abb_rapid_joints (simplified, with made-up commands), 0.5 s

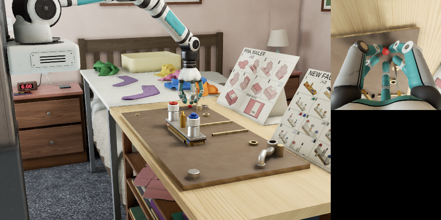R joints -22 72 58 0 50 85, 693 262 55, 0 0 -100, 45 -89 0, 33, tips 0 -24 147, 23 -7 146, 14 20 147, -15 20 147, -23 -7 146. Torso joints 836. Base. Camera 5 -1262 457, 34 90 -26, 93 -36 -2
MoveAbsJ [-22.4,72.2,57.8,0.0,50.1,85.4], v10, fine, tool0;
g_MoveTo 33.3;
Set_thumb [0.0,-24.5,146.5];
Set_index [23.0,-7.3,146.1];
Set_middle [14.2,19.9,146.6];
Set_ring [-14.8,20.3,146.9];
Set_little [-23.0,-7.4,146.5];
Set_torso [836.3];
Set_base [0.0,0.0,0.0];

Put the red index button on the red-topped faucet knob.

MoveAbsJ [-22.3,72.4,57.7,0.0,50.0,84.8], v10, fine, tool0;
g_MoveTo 33.2;
Set_index [23.5,-7.7,145.6];
Set_middle [14.8,20.1,146.2];
Set_ring [-14.6,20.2,146.9];
Set_little [-24.0,-7.7,145.9];
